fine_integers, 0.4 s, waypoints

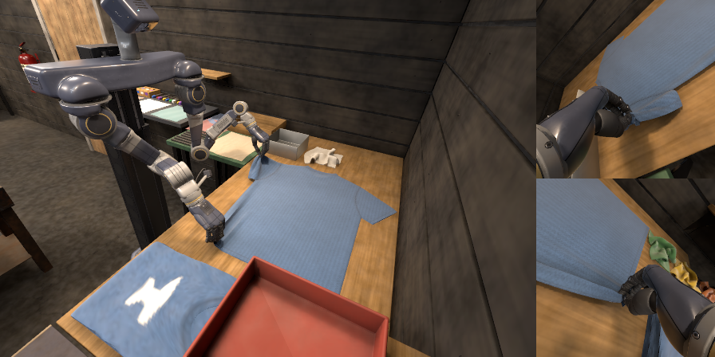R 464 -155 840, -4 0 -100, 100 0 -4, 0, tips 13 53 119, 23 56 126, 2 57 126, -12 50 122, -28 52 109. L 358 350 893, 3 0 -100, -100 0 -3, 0, tips 19 -50 120, 23 -59 126, 4 -51 124, -12 -49 122, -27 -51 109. Base. Camera 870 -606 1469, -36 75 -55, 89 46 5
46360,-15454,83977,-21971,-21996,459,0,1347,5281,11907,2293,5574,12570,205,5707,12570,-1218,4993,12174,-2757,5175,10899,35783,35030,89284,-22086,22065,-249,0,1873,-5005,11997,2271,-5891,12632,401,-5100,12362,-1222,-4854,12170,-2725,-5053,10899,0,0,0

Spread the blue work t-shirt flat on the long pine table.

48053,-15401,85344,-21766,-21810,828,52,1921,7436,10582,1947,3531,11624,428,4490,12003,-1218,4987,12175,-2748,5171,10900,40411,35055,93039,-22086,22063,-305,0,1957,-7329,10574,1925,-3420,11513,466,-4393,11953,-1222,-4847,12171,-2710,-5098,10900,-15,-18,-1
